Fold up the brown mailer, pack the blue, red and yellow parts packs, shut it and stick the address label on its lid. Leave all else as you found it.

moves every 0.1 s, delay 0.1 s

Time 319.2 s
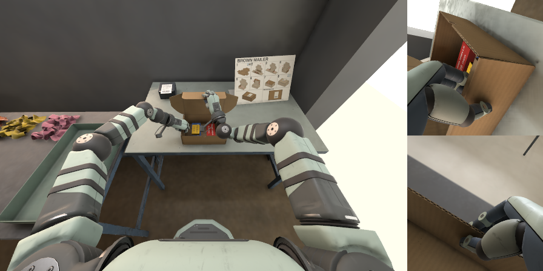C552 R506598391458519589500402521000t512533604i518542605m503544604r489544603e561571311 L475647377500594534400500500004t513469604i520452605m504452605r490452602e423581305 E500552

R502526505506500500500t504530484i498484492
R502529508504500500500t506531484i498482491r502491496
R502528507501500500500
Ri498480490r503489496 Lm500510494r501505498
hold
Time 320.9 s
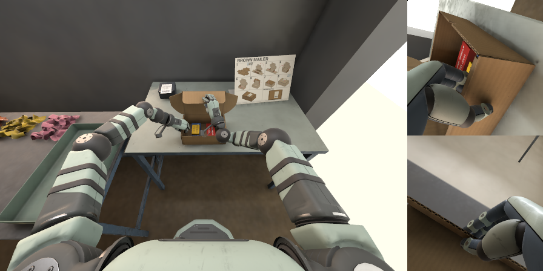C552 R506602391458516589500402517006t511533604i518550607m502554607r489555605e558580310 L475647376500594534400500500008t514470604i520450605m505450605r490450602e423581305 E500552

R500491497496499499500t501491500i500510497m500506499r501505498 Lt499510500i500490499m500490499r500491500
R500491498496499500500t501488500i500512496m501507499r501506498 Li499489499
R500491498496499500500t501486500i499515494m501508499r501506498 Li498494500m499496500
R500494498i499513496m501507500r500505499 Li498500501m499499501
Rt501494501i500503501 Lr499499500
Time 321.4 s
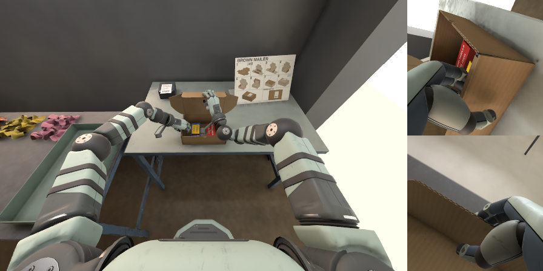C552 R506598389457522587500403525028t512522604i518562604m503561606r490561603e561571311 L474647376500594534400500500027t513480604i519439604m505441604r490441602e422581304 E500552

Ri500497503r500501500
Ri500494503m500499499
hold
Rm500498500
Ri500497500
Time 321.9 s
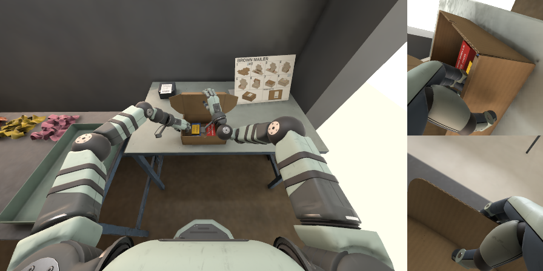C552 R506598389457523587499403525037t513516605i517565605m503565605r490564602e561570311 L475647376500594534400500500027t513480604i518441605m504441605r489440602e422581304 E500552

hold
R503496495499500500500 L500494496
R506490490496500500500 L501485492500499500500
R509484485495500500500 L501477491500498500500
R510483482495500500500i501500500 L501474491
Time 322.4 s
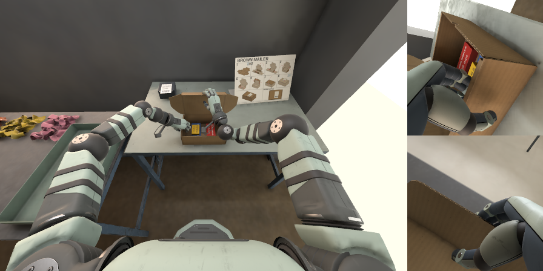C552 R507596388457525586500404528035t513516605i517563605m503563605r490564602e563566310 L475645375500594534400500500027t513481604i518441605m504441605r489440602e420580303 E500552

R510484482495500500500i500501500 L501474493
R511485483495500500500i500501500 L500474494e497492501
R508489487496500500500 L501480495
R504494493
R501498497
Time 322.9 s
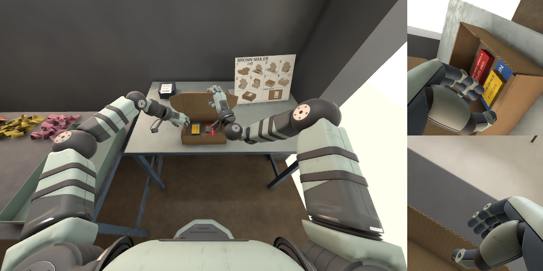C552 R512588380457533584500407536035t513516605i517563605m503563605r490564602e569552308 L475632372500594534400500499027t513481604i518441605m504441605r489440602e416575302 E500552

R501500499 L500500499
hold
hold
R510501496496500502500t500502500i500499500m500498500r500498500 L496496498497495496500t500502501i500498500m499498500r500498500
R519503495492500505500t500504499r500497500 L491494498494489491500
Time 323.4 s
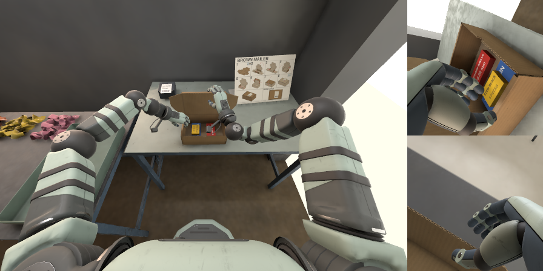C552 R512588379457533584500407537035t513516605i517563605m503563605r490564602e570552307 L475631372500594534400500499027t513481604i518441605m504441605r489440602e416574302 E500552

R523504494491499506500t501509498i500496499m500497499 L489494498492487489500i500498500
R523504494491499506500t500501500i500501500m500499500r500499500 L490494498492487489500
R523504494490499506500t500498500i500499500 L490494498492487489500
R523503494490499506500e526493488 L489494498492486489500
R523504494491499506500 L489493498492486489500
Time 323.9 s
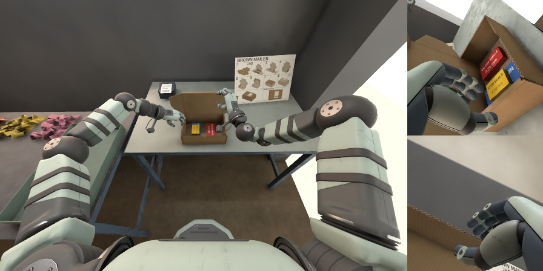C552 R523590377452542577508415551029t513520604i517562605m503561605r490561602e581547303 L470628372511597522404516476031t513483605i518439605m503439605r489438602e410577298 E500552

R523504494491499506500 L490494498492487489500
R523504495490500506500 L490494498492487488500
R523504495490500506500 L489494498492487488500
R522504495491499506500 L489494498492487489500
R523504495491499506500 L490494499492487489500
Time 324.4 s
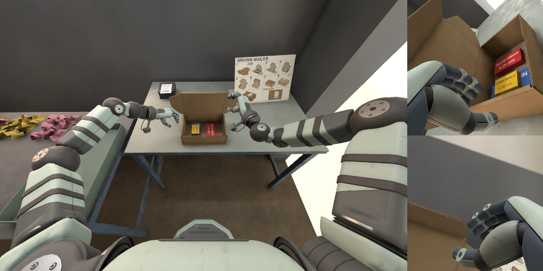C552 R535593375446549569517427566031t513518604i517561605m503561605r490561602e593544296 L464625371527596512419529450031t513483605i518439605m503439605r489438602e403582293 E500552

R523504495490499506500 L490493500492486489500
R523503495490499506500 L490494500492486489500e494511491
R521503497491500505500 L490494501493487489500
R519504499491500505500 L490494500492487489500
R518504501491499506500 L490493501492487489500
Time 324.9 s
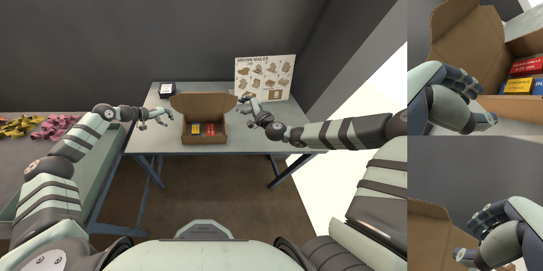C552 R546596373439553559523441577031t513518604i517561605m503561605r490561602e602540288 L459622372544590507441534427031t513483605i518439605m503439605r489438602e399586288 E500552

R518504502491499506500 L491493502492487489500
R515504505490499506500 L492493505492487489500
R512503509490500506500 L492491507492486489500e498501498
R509503512491500506500 L493491509493486489500e498499499
R507504513491499506500 L494490510493487489500e499497499
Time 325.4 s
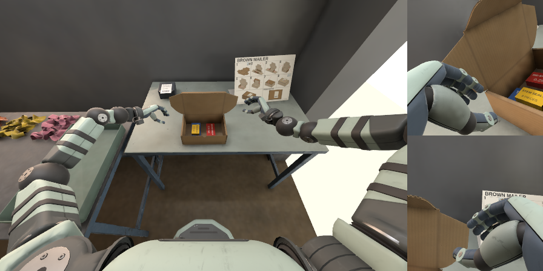C552 R554598375432555548528459587031t513518604i517561605m503561605r490561602e604539285 L455618374559580507468531410031t513483605i518439605m503439605r489438602e396588284 E500552

R507504514490499506500 L494490511492487489500e501497502
R506503515491499506500 L494490512492487489500
R505504517491499505500 L496489514492487489500
R504504518491500505500 L496489516492486489500
R502504519491500506500 L497489517492486489500e507496509
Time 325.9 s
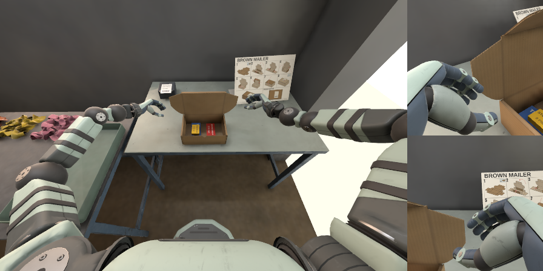C552 R557601383425555537530478593031t513518604i517561605m503561605r490561602e602541288 L452613381572568512497521402031t513483605i518439605m503439605r489438602e396587284 E500552

R502505519490500506500 L497489518492487489500e508494510
R500505520491499506500 L498488517493487489500e509497510
R499506521491499506500 L499490518493487490500e512500511
R492509522493500505500 L507496522493488491500
R487510520496500503500 L514502524494491493500
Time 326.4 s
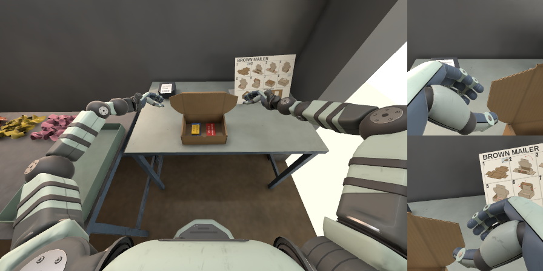C552 R558604394419552527530498595031t513518604i517561605m503561605r490561602e597548295 L451607391581555522523504403031t513483605i518439605m503439605r489438602e400586289 E500552

R490507512 L512503515497495496500
R496502503
L500498498
R500497496500500500500
hold
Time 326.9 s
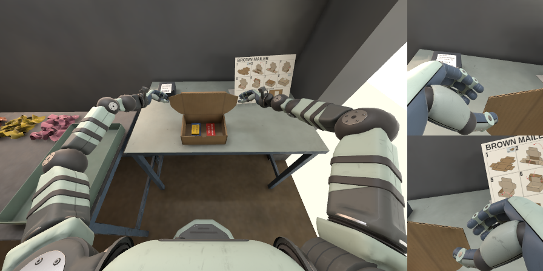C552 R554607399417551525530502595031t513518604i517561605m503561605r490561602e592553299 L455608398582551526532497405031t513482605i518439605m503439605r489438602e406586294 E500552

L501500499
hold
hold
hold
R499498498
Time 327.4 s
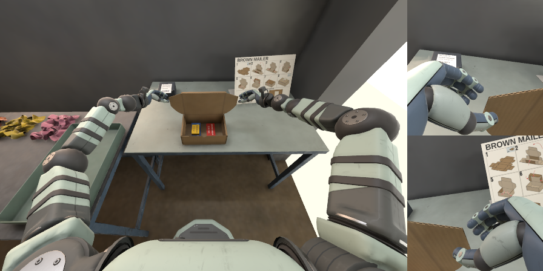C552 R554607399417551524530503595031t513518604i517561605m503561605r490561602e592553299 L455608398582551526532497405031t513482605i518439605m503439605r489438602e406586294 E500552

L500499498
hold
hold
R495502500 L505502501
R489505502 L510505503
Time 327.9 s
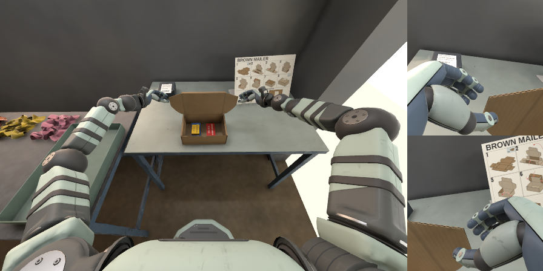C552 R554606399417551525530503595031t513518604i517561605m503561605r490561602e592553300 L455608398582551526532497405031t513482605i518439605m503439605r489438602e406586294 E500552

R487508504501500500500 L514507504
R487508504 L513508504
R487507504 L514508504501500500500
R488506503 L512506503
R493503501 L508504501
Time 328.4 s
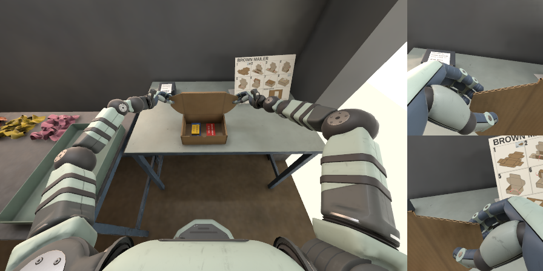C552 R547611402417551525530502595031t513518604i517561605m503561605r490561602e588556302 L462612401582551526531498405031t513482605i518439605m503439605r489438602e410587296 E500552

hold
R500499498
hold
Rt500501501m500498500r500498500 Lt500496500i500502500m500502500r500502500
Rt500504501i500496501m500495500r500495500 Lt500493500i500506500m500505500r500506500
Rt500504500i500496500m500495500r500495500 Lm500505500
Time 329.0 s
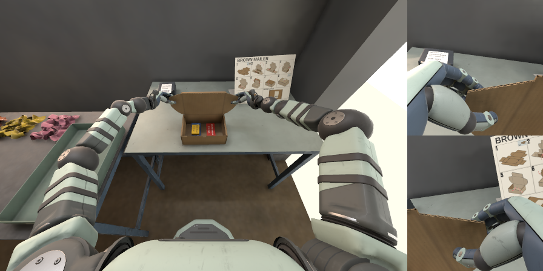C552 R546611403417551525530502595030t513518605i517561605m503560605r490561602e586557303 L463613402582551526532498405028t513481605i518440605m503440605r489439602e412588297 E500552

Rt500506500i500495500m500494500r500495500 Lt500494500i500506500m500506500r500506500
Rt500506500i500494500m500494500r500495500 Lt500494500i500506500m500506500r500506500
Rt500505500m500494500r500495500 Lt500494500i500506500m500506500r500506500
Rt500505500i500495500m500494500r500495500 Lt500494500i500506500m500506500r500506500
Rt500506500i500494500m500494500r500494500 Lt500494500i500506500m500506500r500506500
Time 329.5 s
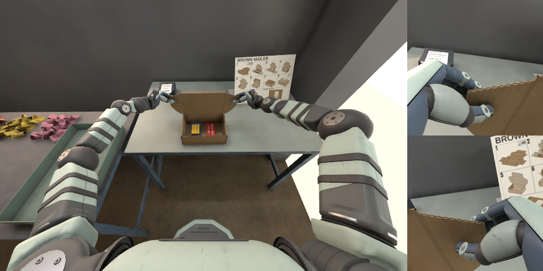C552 R546611402417551525530502595014t513526605i517553606m503551606r490553602e586557303 L463613402582551526532498405010t513472605i518450606m503449606r489449602e412588297 E500552

Ri500494500m500494500r500494500 Lt500494500i500506500m500506500r500506500
Rt500506500i500494500m500494500r500500499 Lt500499499i500506499m500506499r500501499
Rt500506500i500494500r500502499 Lt500491497m500502499r501504499
Rt500506498i500496499m500497499r500498499 Lt502479491i499509495m501504497r501505498
Rt502518492i499491495m501494496r500498499 L500499499t504468485i499514493m501506496r501505498
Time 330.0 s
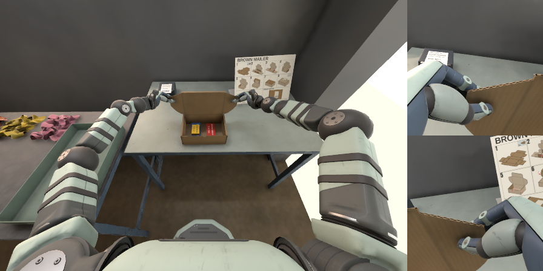C552 R546611403417551525530502595001t513532606i518545606m503546607r489550602e586557303 L463613402582551526531498405001t512469605i518457605m503455605r489452603e412588297 E500552

Rt503527485i499485491m501490493r500497499 Lt505467482i498516491m501508495r501507497
Rt504530483i499484490m501489493r501497499
Rt504529484i499483491m501488494 Lt505469483i500517491r501506498
Lt504470483
Rm501487494r500497499 Lm500508496
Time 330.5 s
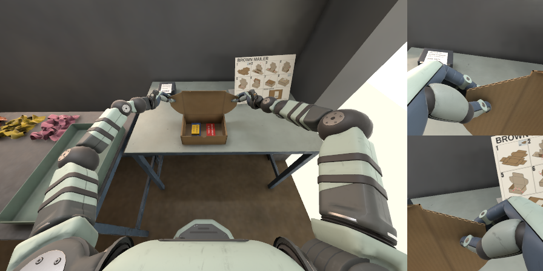C552 R546611402417551525530502595000t513535604i518544605m503545606r490548601e586557303 L463613402582551526531498405000t513466604i518457605m504455605r489453603e412588297 E500552

hold
R500498498500502500500 L499499498500498500500
R500498497500508500500 L500499497500492500500
R500498495501514500500 L500499495500485500500
R499498494501518500500 L500499494500482500500e498513494
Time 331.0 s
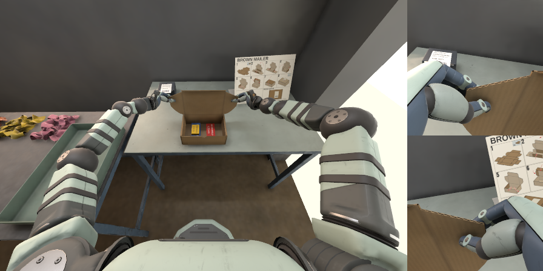C552 R546612402420551531537502593000t514534604i519543605m508544606r490548601e586555303 L463613401580551532538498408000t513466604i518457605m503455605r489453603e411589296 E500552

R499498494500519500500i497484492m497487492 L500499495500481500500
R499499493500519499500 L501499494500481500500
R499499491500519499500 L501499492500481500500r501508497
R499499489500519499500t505529484i498485492m501487493r501494498 L501499490500481500500
R498499488500519500500 L502499488500480500500
